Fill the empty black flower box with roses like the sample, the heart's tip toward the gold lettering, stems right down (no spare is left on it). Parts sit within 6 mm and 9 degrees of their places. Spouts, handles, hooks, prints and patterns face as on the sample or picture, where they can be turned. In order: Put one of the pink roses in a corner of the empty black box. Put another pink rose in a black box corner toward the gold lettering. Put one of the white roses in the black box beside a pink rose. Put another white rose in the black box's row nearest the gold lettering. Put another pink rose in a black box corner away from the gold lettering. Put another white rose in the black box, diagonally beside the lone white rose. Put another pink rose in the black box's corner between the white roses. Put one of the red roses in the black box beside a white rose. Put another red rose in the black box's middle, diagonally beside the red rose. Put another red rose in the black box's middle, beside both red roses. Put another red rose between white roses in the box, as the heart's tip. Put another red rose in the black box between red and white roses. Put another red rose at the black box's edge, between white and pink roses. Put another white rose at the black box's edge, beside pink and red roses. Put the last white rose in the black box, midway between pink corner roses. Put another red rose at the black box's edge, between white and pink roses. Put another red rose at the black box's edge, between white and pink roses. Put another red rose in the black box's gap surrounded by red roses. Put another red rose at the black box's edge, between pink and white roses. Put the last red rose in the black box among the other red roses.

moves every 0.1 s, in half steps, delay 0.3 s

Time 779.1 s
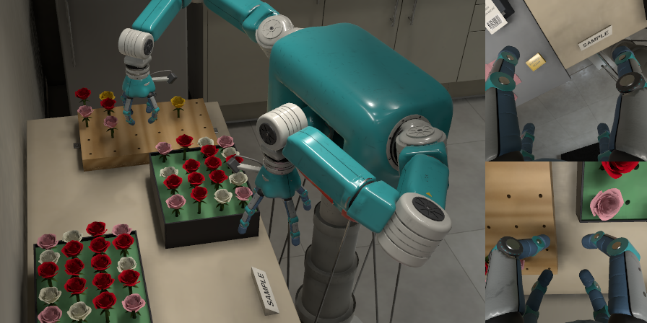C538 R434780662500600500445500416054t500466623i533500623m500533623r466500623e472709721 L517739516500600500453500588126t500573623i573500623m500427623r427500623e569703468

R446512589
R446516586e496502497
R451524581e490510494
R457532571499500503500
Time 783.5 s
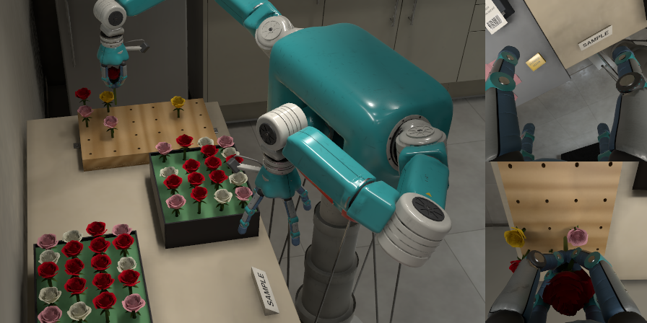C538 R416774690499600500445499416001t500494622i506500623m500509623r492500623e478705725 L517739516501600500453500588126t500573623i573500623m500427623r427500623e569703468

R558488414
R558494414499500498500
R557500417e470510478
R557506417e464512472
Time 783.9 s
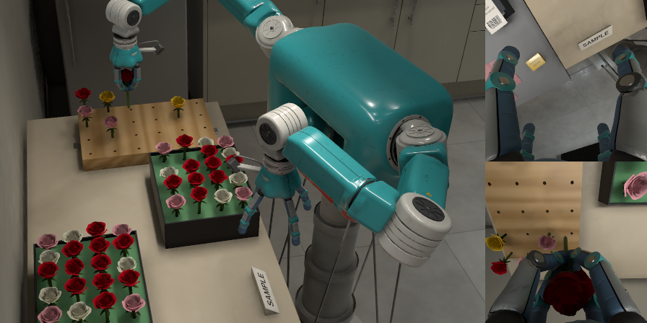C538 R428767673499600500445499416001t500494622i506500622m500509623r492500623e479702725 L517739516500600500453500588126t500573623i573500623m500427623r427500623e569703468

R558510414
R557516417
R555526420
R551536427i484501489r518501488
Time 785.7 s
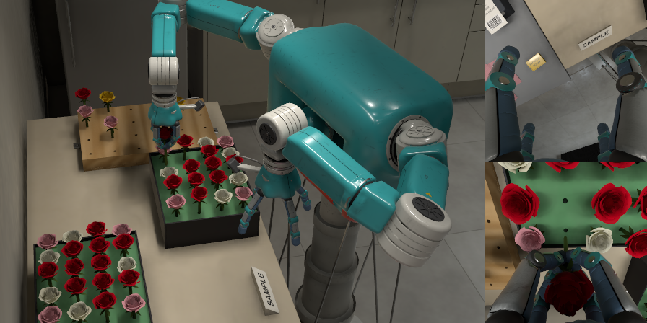C538 R454783633500600499445499416001t500494622i506500622m500509623r492500623e458719705 L517739516500600500453500588126t500573623i573500623m500427623r427500623e569703468

R501524502i484502490m499481488r518502489
R501520502i484502491m499481488r518502489
R503518501t500509495i484502491m499481488r518502489
R503518501i485502490m499481488r518502489
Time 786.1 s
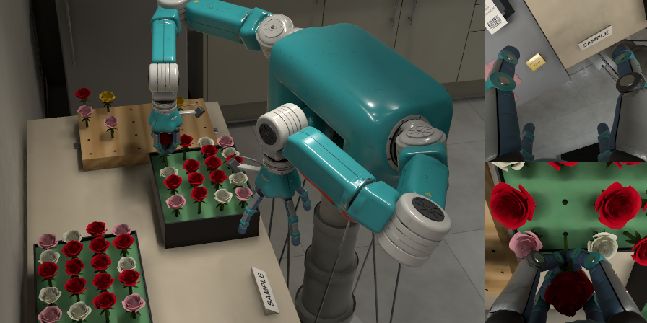C538 R454788633500600500445499416001t500494622i506500622m500509623r492500623e457721704 L516739516500600500453500588126t500573623i573500623m500427623r427500623e569703468

R503520501i485502490m499481488r518502489
R504526503i485502490m499481488r518502489
R505532504502500499500i485502491m499481488r518502489e497510495
R505534504i485503491m499481488r518502489e497510495
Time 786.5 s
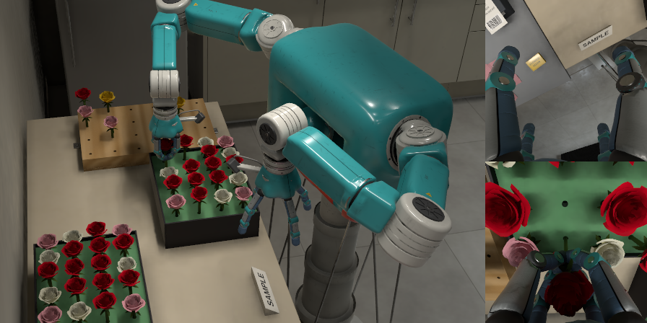C538 R455793633499600499445499416001t500494622i505500622m500509623r492500623e457724704 L517739516500600500453500588126t500573623i573500623m500427623r427500623e569703468

R504532503i485503491m499481488r518503489e500518500
R504528503i485503490m499481488r518503489e500520496
R501520502i485503490m499481488r518503489
Ri485503491m499481488r518503489
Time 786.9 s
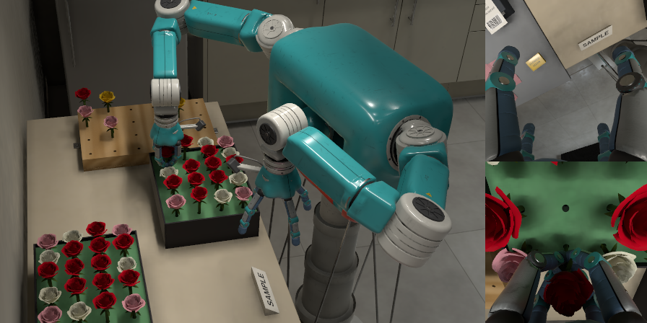C538 R455799633500600500445500416001t500494622i505500622m500509623r492500623e457726703 L517739516500600500453500588126t500573623i573500623m500427623r427500623e569703468

Ri485503491m499482488r518503489
Rt500508495i485503491m499481488r518503489
Ri485503491m499481488r518503489
R502502504t500504498i492501496m499490495r510501495
R502500504t500500501i499500500m500500501r501500500
R502496504t500498500i501500500m500501500r499500500
R502494504t500497500i503500500m500502500r497500500
R503492501t500496499i504500499m500503499r497500499
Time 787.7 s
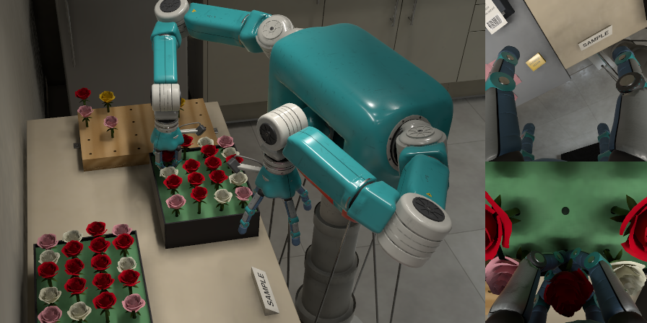C538 R455802633500600500445500416001t500494622i506500622m500509623r492500623e457728703 L517739516500600500453500588126t500573623i573500623m500427623r427500623e569703468

R503488501t500492500i510500499m500508499r492500499
R501486502t500484500i517500500m500517499r484500500
R500486500t500478501i523500501m500522500r478500500
R500486500t500482501i519500501m500517501r483500501
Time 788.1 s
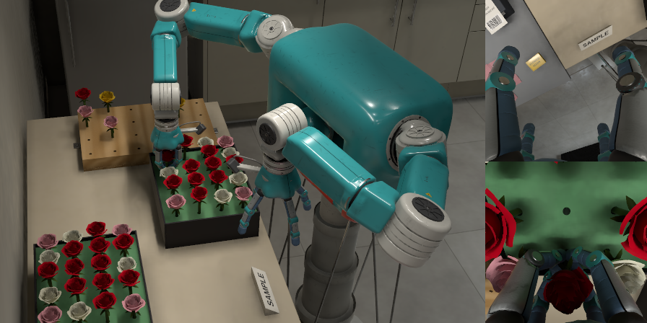C538 R455801634500600500445500416007t500491622i508500623m500512623r489500623e457728703 L516739516501600500453500588126t500573623i573500623m500427623r427500623e569703468

R503484501t500487500
R503484501
R503482501i504500500
R500482500t500500501r499500500
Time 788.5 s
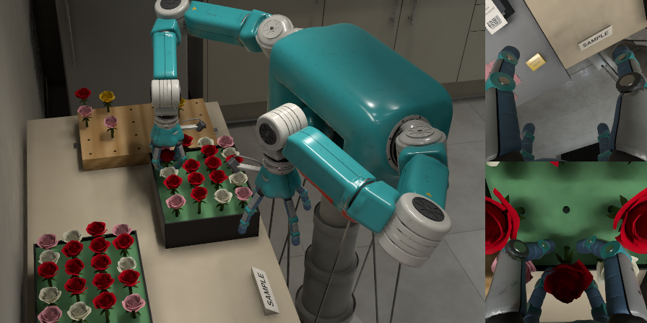C538 R455799634500600500445500416046t500471623i528500623m500530623r471500623e457727704 L516739516500600500453500588126t500573623i573500623m500427623r427500623e569703468

R500480500t500501500i501500500
R501476502
R501472502t500501500
R501462502
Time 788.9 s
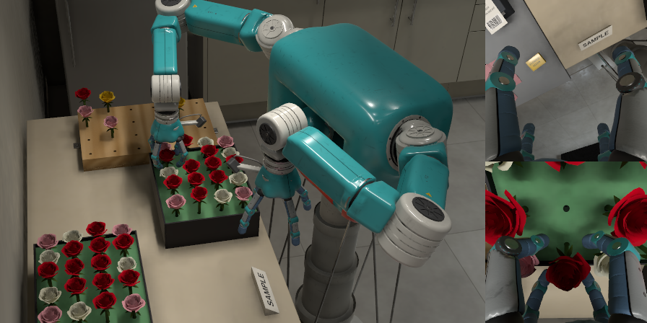C538 R455795633500600500445500416055t500465623i534500623m500534623r467500623e457725704 L517739516500600500453500588126t500573623i573500623m500427623r427500623e569703468

R498448505
R485446522
R464458547
R446470568
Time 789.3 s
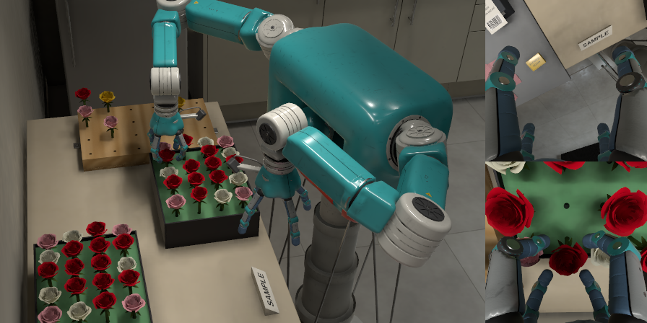C538 R455789634500600500445500416054t500466623i534500623m500534623r466500623e458721705 L517739516500600500453500588126t500573623i573500623m500427623r427500623e569703468

R438482579
R435490581501500502500
R431494583
R433496582
